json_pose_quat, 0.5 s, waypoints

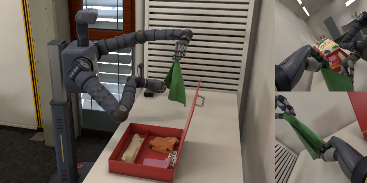R 550 11 1029, 57 75 -34, 80 -60 3, 0, tips 13 40 125, 20 52 126, 4 51 126, -13 47 122, -28 49 110. L 609 19 1204, -24 -51 -83, 18 81 -56, 0, tips 15 -43 123, 21 -54 126, 4 -53 125, -12 -47 122, -27 -50 109. Base. Camera 482 -1881 1747, -5 92 -38, 100 6 0
{"right": {"position": [0.550, 0.011, 1.029], "rotation": [0.245, -0.727, -0.376, -0.520], "gripper": 0.000, "thumb": [0.013, 0.040, 0.125], "index": [0.020, 0.052, 0.126], "middle": [0.004, 0.051, 0.126], "ring": [-0.013, 0.047, 0.122], "little": [-0.028, 0.049, 0.110]}, "left": {"position": [0.609, 0.019, 1.204], "rotation": [0.091, -0.120, -0.948, 0.281], "gripper": 0.000, "thumb": [0.015, -0.043, 0.123], "index": [0.021, -0.054, 0.126], "middle": [0.004, -0.053, 0.125], "ring": [-0.012, -0.047, 0.122], "little": [-0.027, -0.050, 0.109]}, "base": [0.000, 0.000, 0.000]}

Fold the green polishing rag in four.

{"right": {"position": [0.551, 0.008, 1.035], "rotation": [0.233, -0.734, -0.386, -0.508], "thumb": [0.017, 0.065, 0.116], "index": [0.020, 0.038, 0.121], "middle": [0.005, 0.045, 0.123], "little": [-0.027, 0.049, 0.110]}, "left": {"position": [0.613, 0.028, 1.204], "rotation": [0.090, -0.111, -0.949, 0.282], "thumb": [0.017, -0.057, 0.117], "index": [0.020, -0.041, 0.121], "middle": [0.004, -0.049, 0.123], "little": [-0.027, -0.049, 0.109]}}
